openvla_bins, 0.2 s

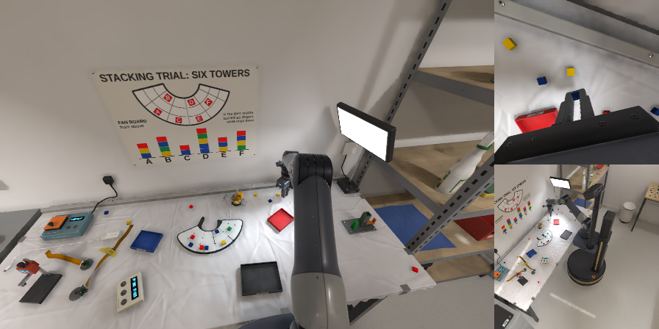R 192 151 971, 0 78 62, 74 -42 53, 14. Base. Head -8 38. Camera 758, 0 -79 -62

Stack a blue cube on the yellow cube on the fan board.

101 136 106 128 130 130 0 128 128 128 128 128
